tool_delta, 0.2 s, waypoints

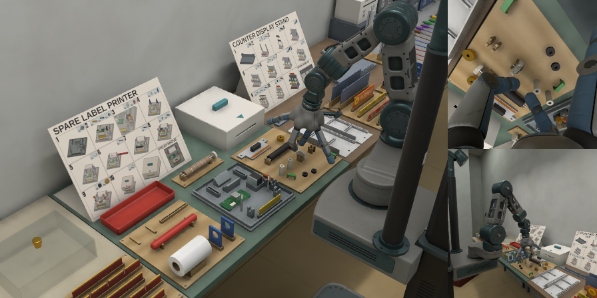R 260 1050 1522, -13 99 11, -65 0 -76, 19, tips 0 -19 157, 124 0 138, 0 19 157, -124 0 138. Base. Camera 1130, 1 58 82, 100 -2 0

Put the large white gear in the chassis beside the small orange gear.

R504490503500500501502t500499500i499500500m500502500r500500500 B500500500
